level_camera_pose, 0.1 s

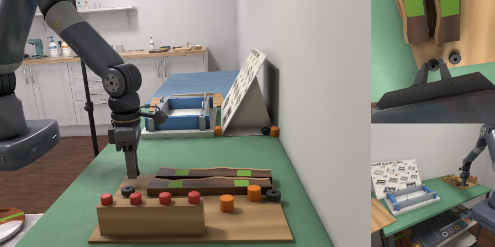R -151 335 759, 0 100 0, 4 0 -100, 29. Base. Camera 379, -2 28 96, 100 7 0
R462584440500600500504500400029 B500500500

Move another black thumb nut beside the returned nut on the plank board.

R462585439500600500504500400001
